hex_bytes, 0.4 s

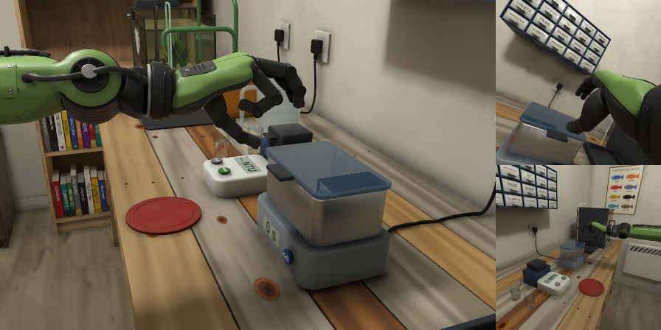R 34 169 562, 70 68 24, 67 -73 10, 60, tips 15 9 124, 23 85 125, 6 84 125, -10 40 66. Camera 387, 0 38 92, 100 -1 0

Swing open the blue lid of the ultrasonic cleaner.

7D86DB90D8008008005E8800800800800800800800800800800800800
